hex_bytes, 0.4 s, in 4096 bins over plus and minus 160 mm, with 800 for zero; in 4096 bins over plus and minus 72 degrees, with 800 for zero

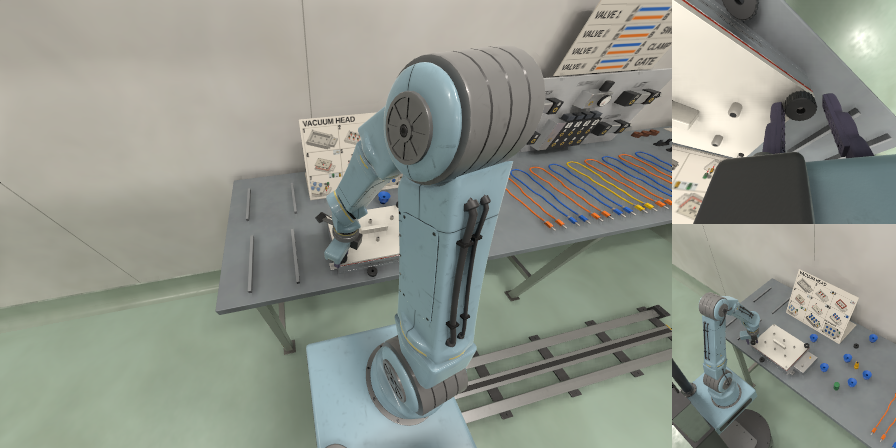R 25 547 372, 0 100 0, -49 0 -87, 39. Base. Camera 625, 0 75 66, 100 0 0

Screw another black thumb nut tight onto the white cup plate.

7648547FF7FD8032D475F800800800
